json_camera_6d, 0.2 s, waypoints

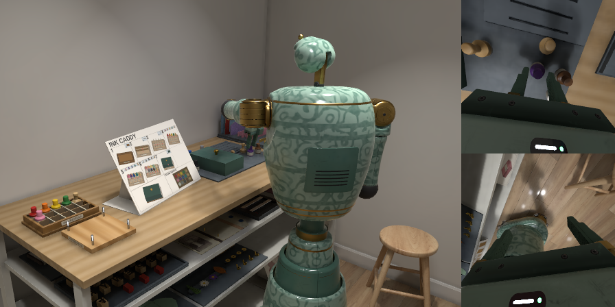R 499 246 2040, -2 95 32, 99 -2 11, 110. L 107 -46 2193, -18 88 44, 63 -24 74, 36. Base. Camera 1573, 2 -95 -32
{"right": {"position": [0.499, 0.246, 2.040], "rotation": [-0.108, -0.320, 0.941, 0.994, -0.017, 0.108], "gripper": 0.110}, "left": {"position": [0.107, -0.046, 2.193], "rotation": [-0.754, -0.408, 0.516, 0.633, -0.241, 0.735], "gripper": 0.036}, "base": [0.000, 0.000, 0.000]}

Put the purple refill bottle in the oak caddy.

{"right": {"position": [0.499, 0.246, 2.040], "rotation": [-0.108, -0.321, 0.941, 0.994, -0.017, 0.108], "gripper": 0.110}, "left": {"position": [0.107, -0.035, 2.196], "rotation": [-0.753, -0.409, 0.515, 0.634, -0.242, 0.734], "gripper": 0.036}, "base": [0.000, 0.000, 0.000]}
